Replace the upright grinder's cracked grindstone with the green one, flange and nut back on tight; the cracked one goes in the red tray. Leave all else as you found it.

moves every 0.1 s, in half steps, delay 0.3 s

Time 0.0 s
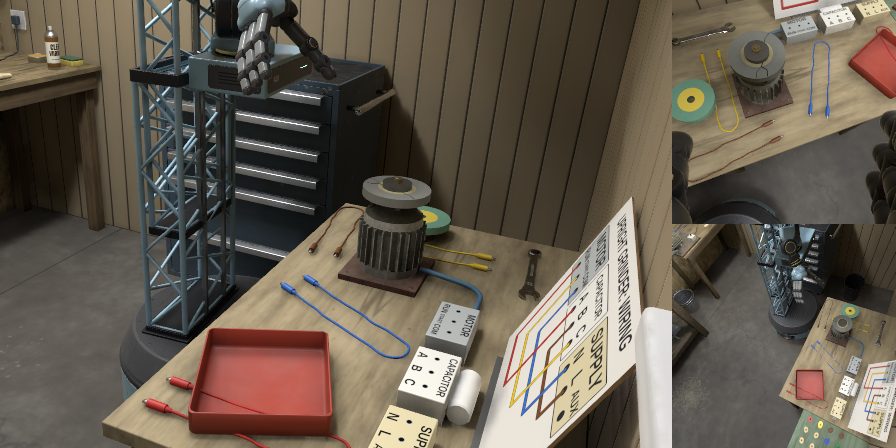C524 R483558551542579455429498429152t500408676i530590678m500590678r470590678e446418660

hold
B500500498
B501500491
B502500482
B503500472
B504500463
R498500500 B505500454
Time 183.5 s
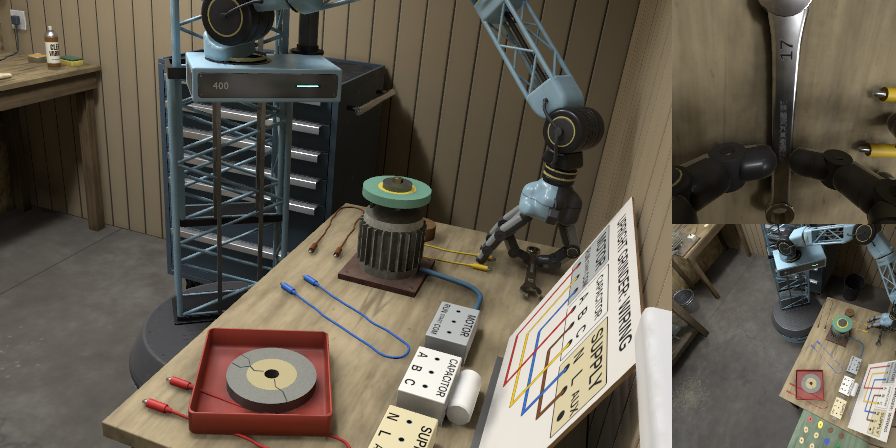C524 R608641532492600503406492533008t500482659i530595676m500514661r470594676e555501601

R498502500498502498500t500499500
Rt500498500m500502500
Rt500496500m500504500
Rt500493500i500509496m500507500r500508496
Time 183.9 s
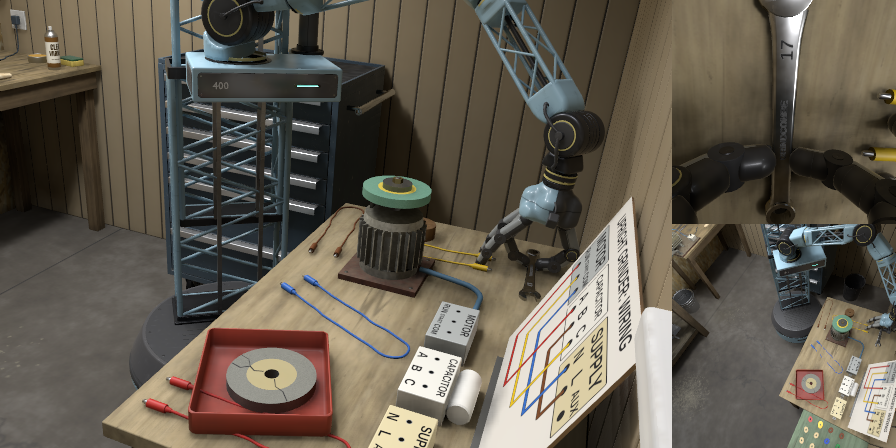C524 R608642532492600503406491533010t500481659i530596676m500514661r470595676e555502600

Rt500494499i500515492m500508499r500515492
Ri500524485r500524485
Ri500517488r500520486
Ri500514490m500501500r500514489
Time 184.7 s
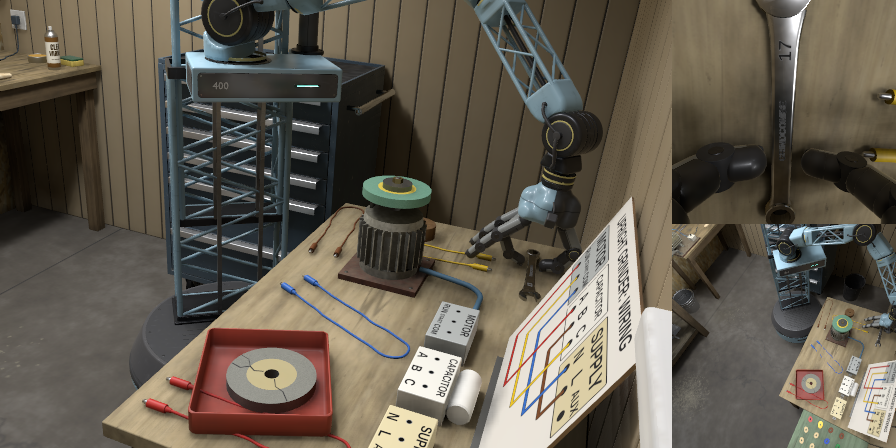C524 R607643532493600502406492534026t500474657i530620661m500524660r470620660e555501601

Rt500501500
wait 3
R500472500
R500440500
R500406500
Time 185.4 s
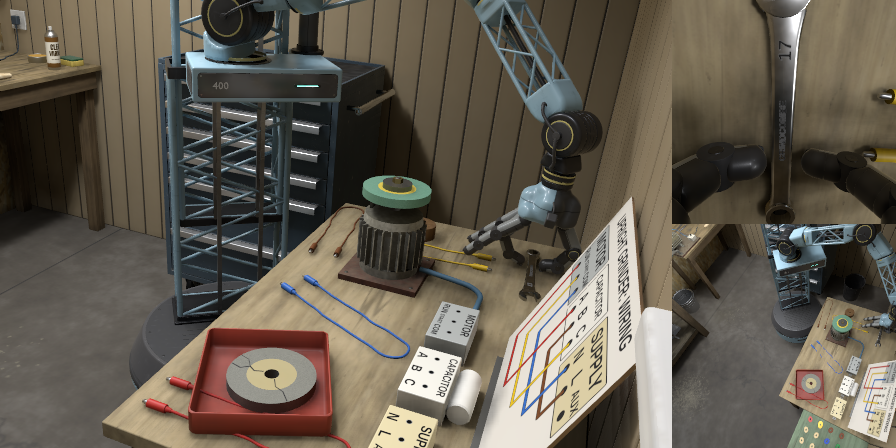C524 R607643532493600502406492534026t500474658i530624657m500524660r470624657e555501601

R500394500t500498500m500502500
R500388500t500494500m500505500
R500386500t500491500m500509500
R500384500t500489503m500511503
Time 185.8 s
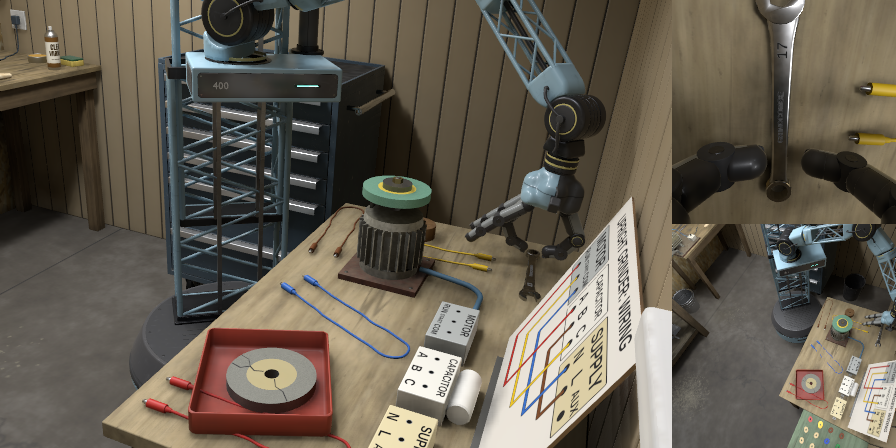C524 R608632532493600502406493534026t500474658i530624657m500524660r470624657e553494603

R500384500t500488508m500512508
R494386500t500488512m500511512
R484388500t500488516m500507513
R470394500500498500500t500488511m500510510
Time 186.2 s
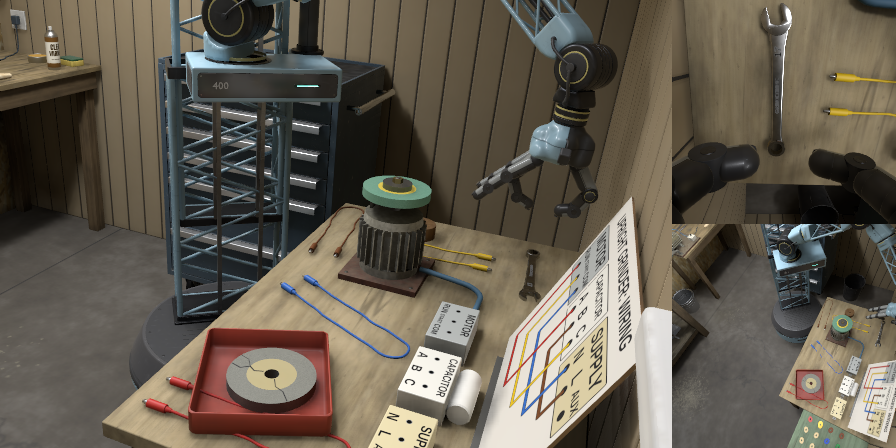C524 R608609532493600502406493534041t500467658i530624657m500532661r470624657e547481607

R458402500498492498500t500488507m500511506
R452418502492484494500t500491502m500510503
R450434502484476490500t500495500m500506501
R446446506482470488500
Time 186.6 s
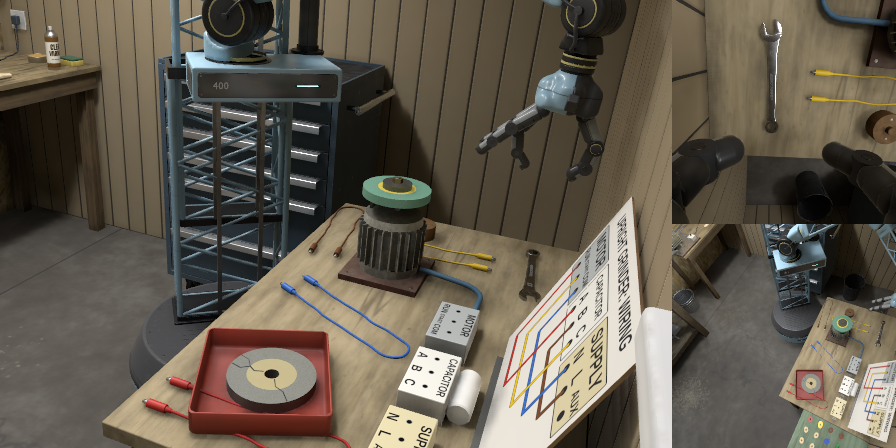C524 R605587532493600502406493534069t500452674i530624657m500545676r470624657e540469610

R440450504480468488500
R432454501480470488500
R426458503482470486500
R424460505482470486500
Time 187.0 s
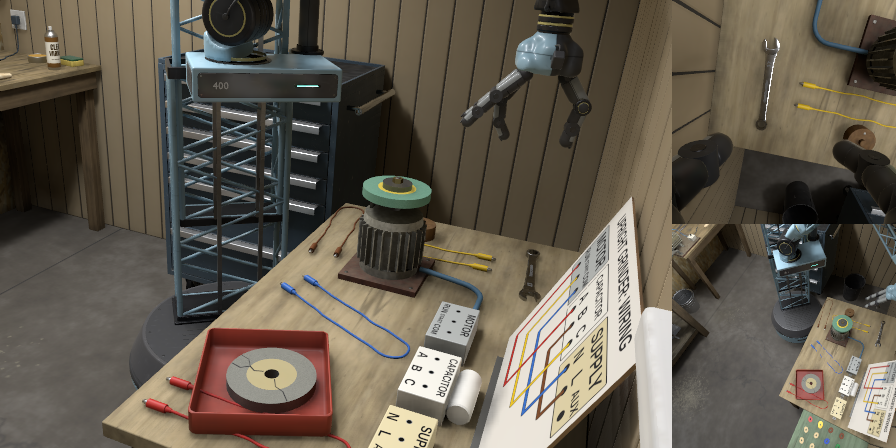C524 R595573532501600492402502519088t500443676i530624657m500554678r470624657e527453617

R422464501482472488500
R430466503482474488500
R436470503484476490500
R444474502488480492500
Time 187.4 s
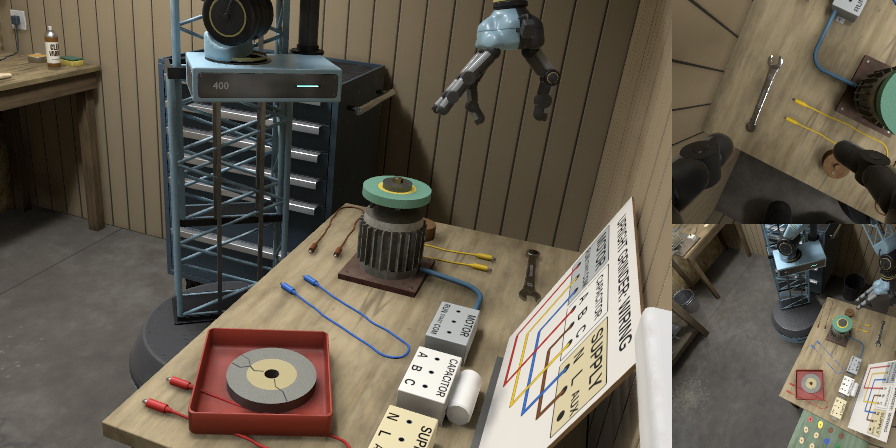C524 R581564532514597480401513496087t500443676i530624657m500554678r470624657e508437623

R454478500490482492500
R464484500492486494500
R472486500494490496500
R484492502496496498500
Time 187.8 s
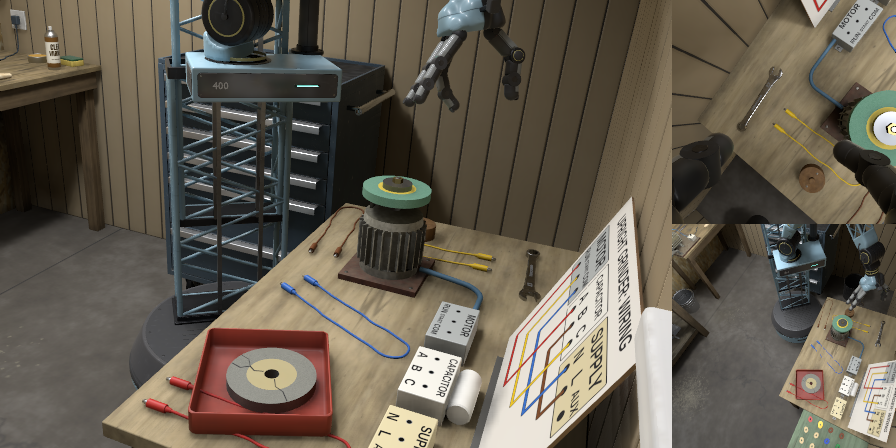C524 R568557533525593473404519477087t500443676i530624657m500554678r470624657e490428626

hold
R500500500500500500500
hold
hold
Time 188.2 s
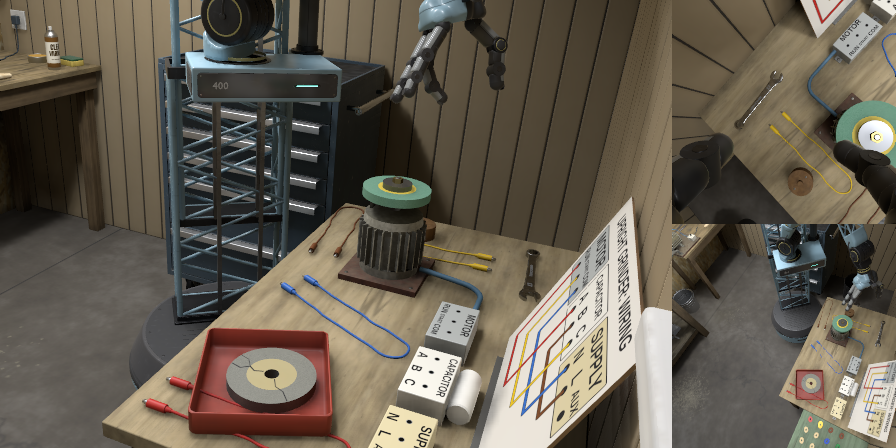C524 R562555533530591470407521469087t500443676i530624657m500554678r470624657e481425626

hold
hold
hold
hold
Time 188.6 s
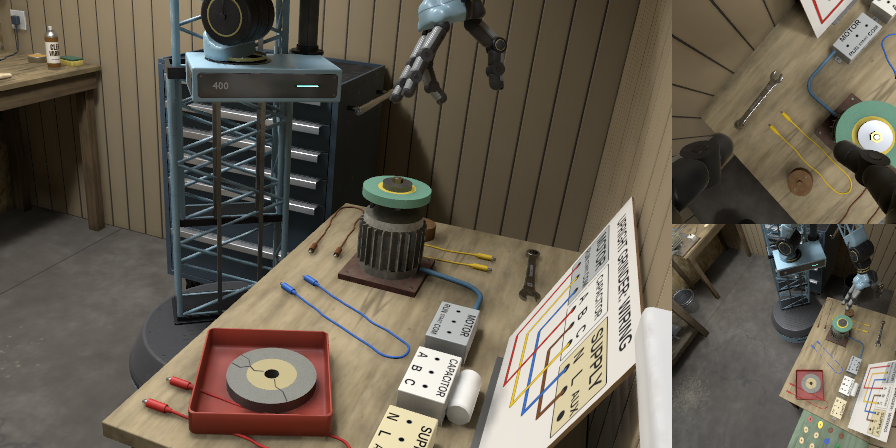C524 R562555533530591470407521469087t500443676i530624657m500554678r470624657e481425627

hold
hold
hold
hold
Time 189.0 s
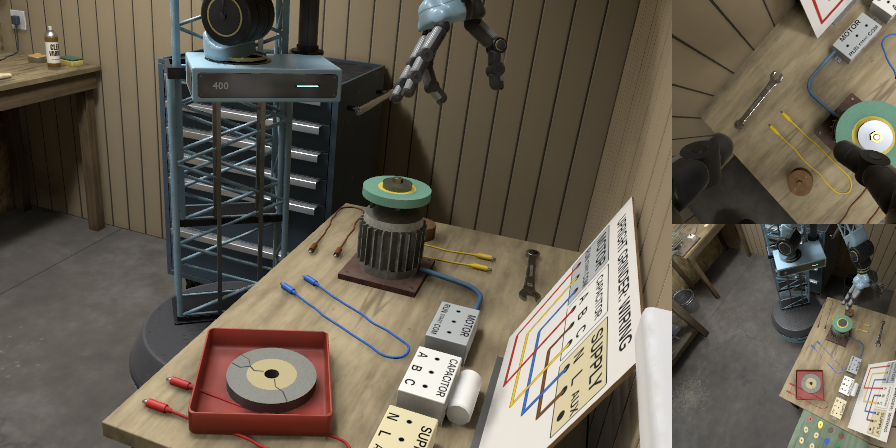C524 R562555533530591470407521469087t500443676i530624657m500554678r470624657e481425627

hold
hold
hold
hold
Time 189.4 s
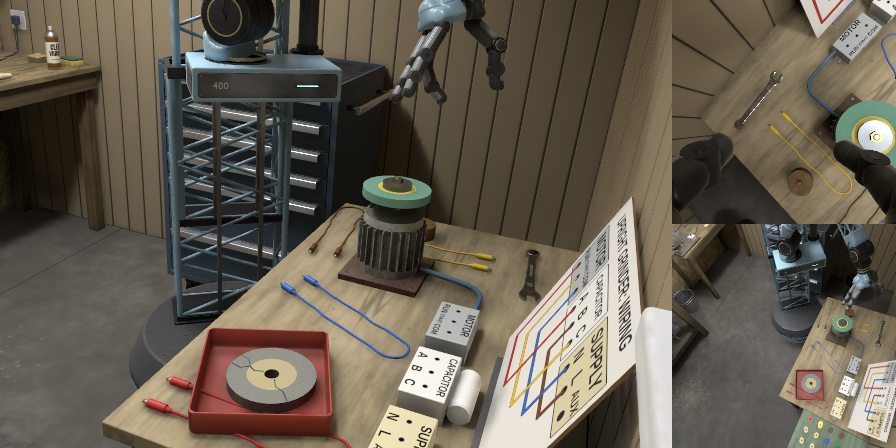C524 R562555533530591470407521469087t500443676i530624657m500554678r470624657e481425627

done
